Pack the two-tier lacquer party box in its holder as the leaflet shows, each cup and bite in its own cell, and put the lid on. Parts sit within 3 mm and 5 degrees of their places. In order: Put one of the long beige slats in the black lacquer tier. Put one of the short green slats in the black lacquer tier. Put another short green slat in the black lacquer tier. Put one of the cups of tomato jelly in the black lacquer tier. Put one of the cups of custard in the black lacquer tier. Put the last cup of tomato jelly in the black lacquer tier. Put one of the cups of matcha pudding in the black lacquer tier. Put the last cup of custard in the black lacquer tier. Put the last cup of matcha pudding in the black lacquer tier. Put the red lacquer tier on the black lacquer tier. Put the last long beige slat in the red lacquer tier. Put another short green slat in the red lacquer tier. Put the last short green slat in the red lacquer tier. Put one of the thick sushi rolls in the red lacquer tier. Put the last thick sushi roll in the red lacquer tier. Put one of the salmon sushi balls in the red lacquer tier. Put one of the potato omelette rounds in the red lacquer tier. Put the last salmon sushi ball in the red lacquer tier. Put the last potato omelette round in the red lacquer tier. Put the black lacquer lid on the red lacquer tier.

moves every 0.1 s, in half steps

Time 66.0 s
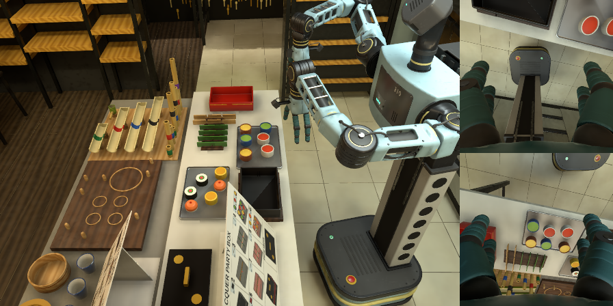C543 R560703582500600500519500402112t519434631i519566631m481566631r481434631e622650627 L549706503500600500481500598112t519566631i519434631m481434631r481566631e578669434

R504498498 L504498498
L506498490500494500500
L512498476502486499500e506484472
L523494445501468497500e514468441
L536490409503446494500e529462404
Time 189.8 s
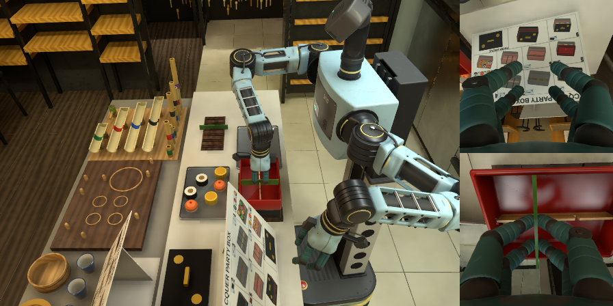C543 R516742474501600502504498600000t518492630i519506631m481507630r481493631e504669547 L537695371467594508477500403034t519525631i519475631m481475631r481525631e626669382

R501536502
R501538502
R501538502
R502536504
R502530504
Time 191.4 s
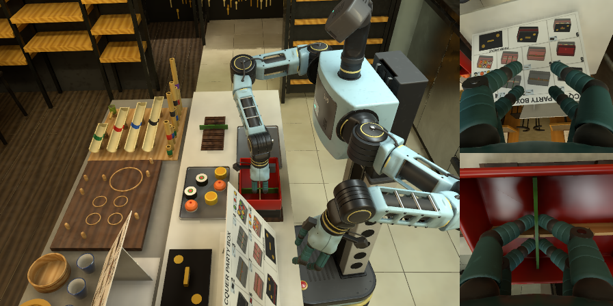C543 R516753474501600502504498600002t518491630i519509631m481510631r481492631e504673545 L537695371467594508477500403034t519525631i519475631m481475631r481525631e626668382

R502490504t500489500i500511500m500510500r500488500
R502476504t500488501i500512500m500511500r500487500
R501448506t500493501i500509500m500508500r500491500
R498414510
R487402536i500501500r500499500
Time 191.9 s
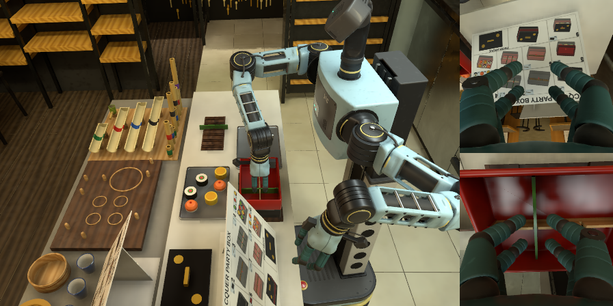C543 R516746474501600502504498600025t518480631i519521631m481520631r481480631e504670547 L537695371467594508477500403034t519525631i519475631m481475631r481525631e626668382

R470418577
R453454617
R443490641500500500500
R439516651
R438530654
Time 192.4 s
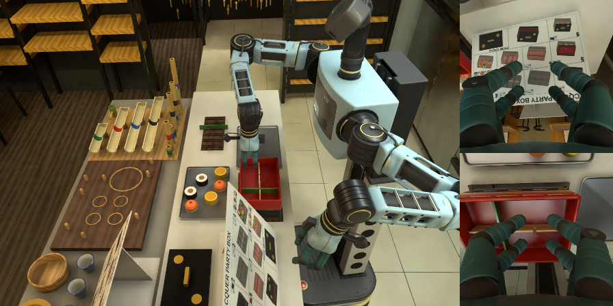C543 R506736496500600500504500600025t518480631i519521631m481521631r481479631e505664570 L537695371467594508477500403034t519525631i519475631m481475631r481525631e626668382

R438534654502498499500
R441534655
R439534656
R439534656
R439536656501500502500e572512591
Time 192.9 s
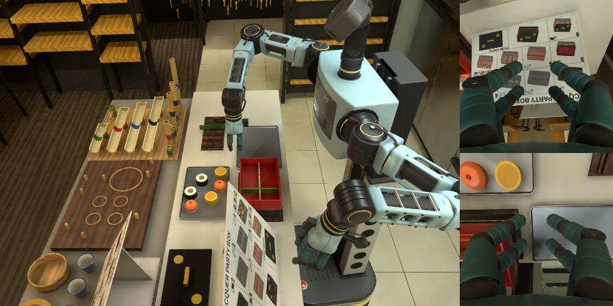C543 R493743527501600500503500600025t518480631i519521631m481521631r481479631e517668596 L537695371466594508477500403034t519525631i519475631m481475631r481525631e626668382

R439536656e569508577 Le500496500
R439536656
R439534656
R439536656
R438536657
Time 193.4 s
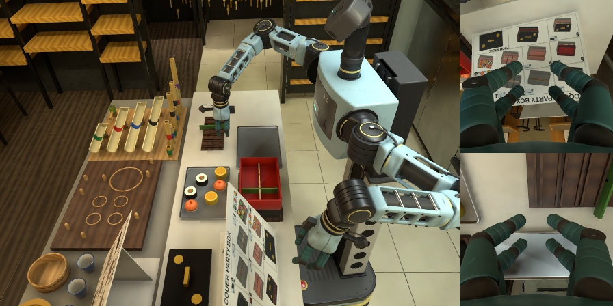C543 R480750558501600500503500600025t518480631i519521631m481521631r481479631e530670610 L537695371467594508477500403034t519525631i519475631m481475631r481525631e626668382

R439534651501498502500
R443532645
R456534618
R471538578
R486532541
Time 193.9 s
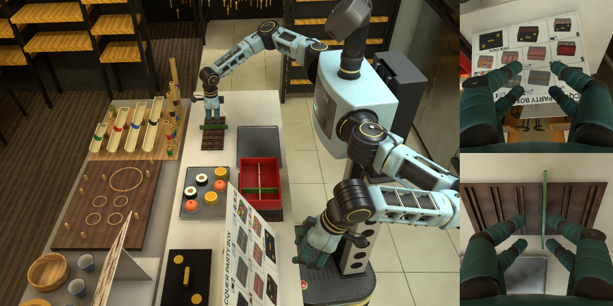C543 R469758585501600499502501600025t518480631i519521631m481521631r481479631e534673612 L537695371467594508477500403034t519525631i519475631m481475631r481525631e626668382

R495522516
hold
hold
hold
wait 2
R502498499
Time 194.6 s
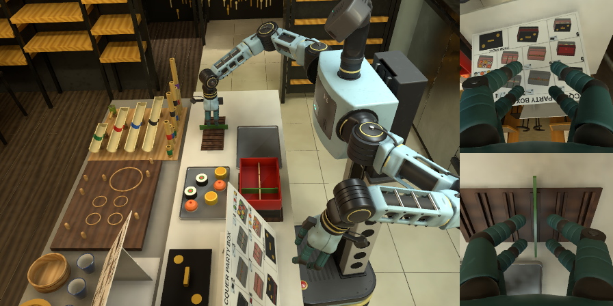C543 R468761587500600500502500600025t518480631i519521631m481521631r481479631e533674612 L537695371467594508477500403034t519525631i519475631m481475631r481525631e626668382

hold
R503498496
hold
R502500499
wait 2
R503504501t500506500i500494500m500495500r500505500e494494497
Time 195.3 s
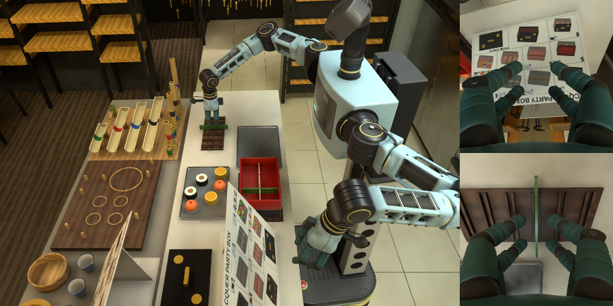C543 R468760586500600500502500600025t518480631i519521631m481521631r481479631e533674612 L537695371467594508477500403034t519525631i519475631m481475631r481525631e626668382

R503512501
R503522501t500506500i500494500m500495500r500505500
R503530501t500506500i500494500m500495500r500505500
R501530502t500506500i500494500m500495500r500505500
R503526501t500506500i500494500m500495500r500505500
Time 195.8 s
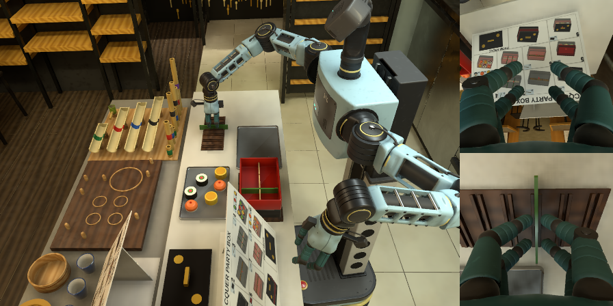C543 R468765586500600500502500600006t518489631i519512632m481514631r481487631e532674611 L537695371467594508477500403034t519525631i519475631m481475631r481525631e626668382

Rt500506500i500494500m500495500r500505500
Ri500494500m500495500r500505500
Rt500500499i500499499m500495500r500505500
Rm500501500r500505500
Rt500509496i500487494m500491496r500509496
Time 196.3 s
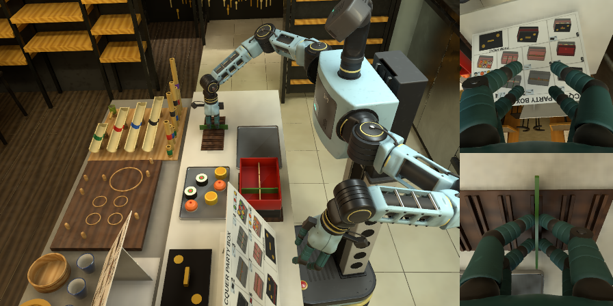C543 R468767586500600500502500600002t518492631i519510632m481509632r481492632e531675610 L537695371467594508477500403034t519525631i519475631m481475631r481525631e626668382

R501498502t500516493i500478489m500482490r500517490
R501486502t500519491i500472484m500474485r500523485
R503472496
R516456474m500476486r500522487
R529448444
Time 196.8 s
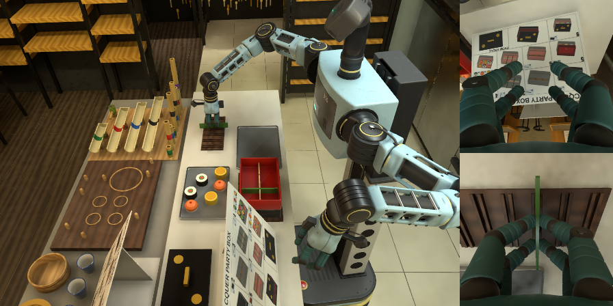C543 R469763585500600500502500600000t518494631i519508631m481508631r481494630e532674611 L537695371467594508477500403034t519525631i519475631m481475631r481525631e626668382

R548448410
R559452384
R566456368
R570458362e474486484
R572460361e466484475
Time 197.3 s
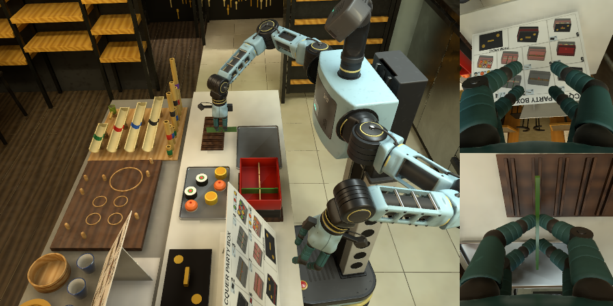C543 R480753563499600501502499600000t518494631i519508631m481508631r481494630e532671612 L537695371467594508477500403034t519525631i519475631m481475631r481525631e626668382

R573460363e453486462
R573460363e446486454
R573460363e439484444
R573460363e434484431 Le499504498
R572460361e431482419
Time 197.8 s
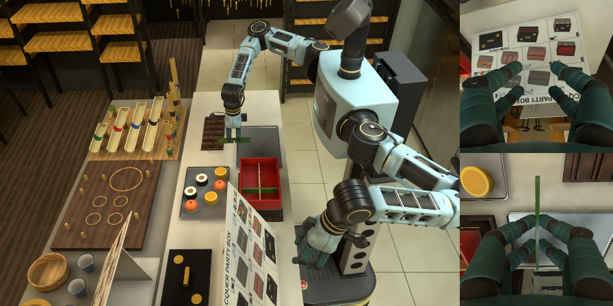C543 R495745534499600501502499600000t518494631i519508631m481508631r481494630e522668602 L537695371467594508477500403034t519525631i519475631m481475631r481525631e626667382

R572462361
R572460361
R573460363
R572462365
R567478374
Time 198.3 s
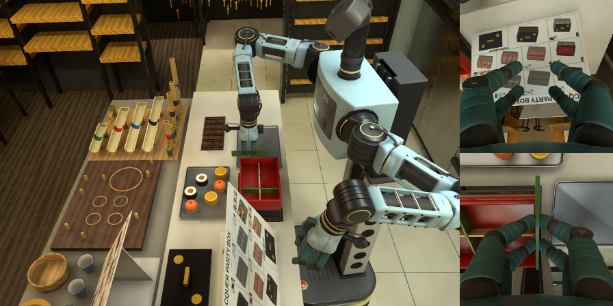C543 R509737506499600501502499600000t518494631i519508631m481508631r481494630e508665580 L537695371467594508477500403034t519525631i519475631m481475631r481525631e626668382

R558496391
R541516427
R523528463e491510457
R511526490
R504514500
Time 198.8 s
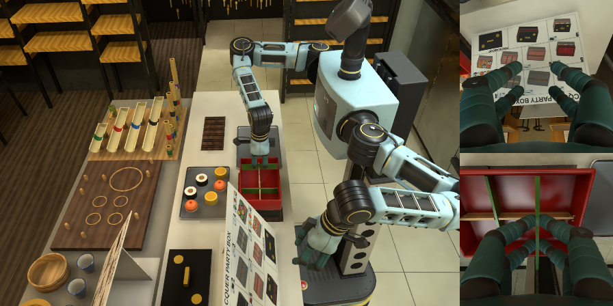C543 R516740491500600501502499600000t518494631i519508631m481508631r481494630e504666564 L537695370467594508477500403034t519525631i519475631m481475631r481525631e626668382

hold
hold
hold
R502504499505500502500
R501508497508498503500
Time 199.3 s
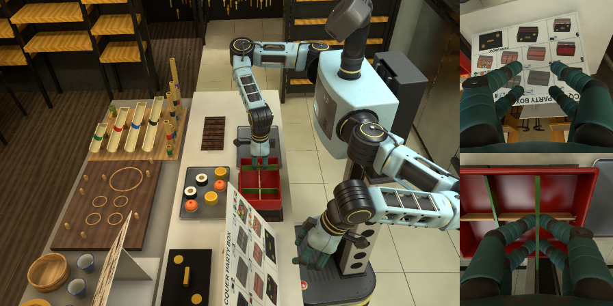C543 R517740491500600501502499600000t518494631i519508631m481508631r481494630e504666564 L537695371467594508477500403034t519525631i519475631m481475631r481525631e626668382

R501520497508498503500
R500530500
R501538502
R502540504t500516492m500475485
R502538504
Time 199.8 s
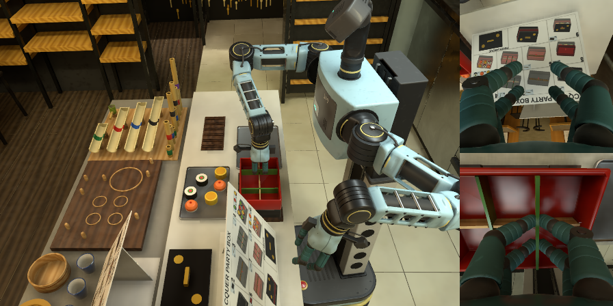C543 R516747491499600505501495600000t518494631i519508631m481508631r481494630e504669560 L537695371467594508477500403034t519525631i519475631m481475631r481525631e626668382

R504534503
R503530501
R501524502
hold
hold
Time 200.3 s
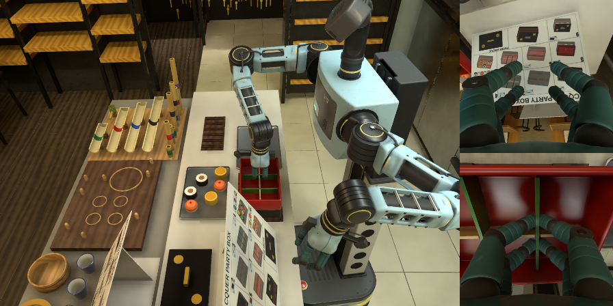C543 R516753491499600505501495600000t518494631i519508631m481508630r481494630e504672559 L537695371467594508477500403034t519525631i519475631m481475631r481525631e626668382

hold
Rt500512494i500479489m500481489r500517490
R501500502t500504498i500493497m500493497r500506497
Rt500499500i500501500m500501500r500499500
R501496502t500497500i500503500m500503500r500497500
R504486503t500495500i500505500m500505500r500495500
R502468504t500486500i500513499m500514500r500486500
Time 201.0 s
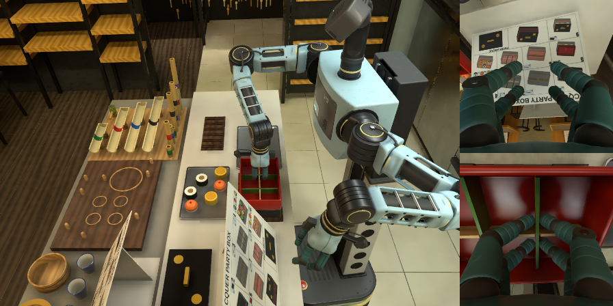C543 R516751491499600505501495600007t518489631i519513632m481513631r481489631e504672559 L537695371467594508477500403034t519525631i519475631m481475631r481525631e626668382

R497434504500498504500t500488500i500510499m500511500r500489500
R487408505499492507500i500506500m500506500
R449412511498484514500t500498500
R408438519498474522500
R375482525496468527500
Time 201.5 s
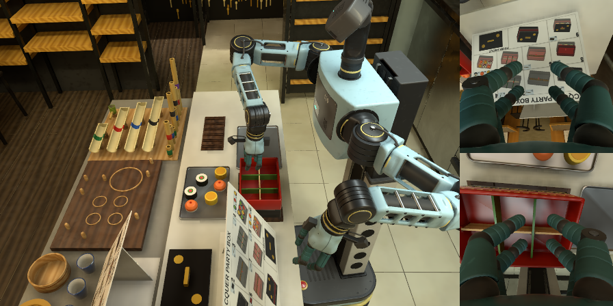C543 R507737492490599503492497600026t518479631i519521631m481521631r481480631e504664564 L537695371466594508477500403034t519525631i519475631m481475631r481525631e626668382

R358516531495466530500
R354538531492466531500
R352546532490466532500e508516541
R352548532489464531500
R355550533486464530500
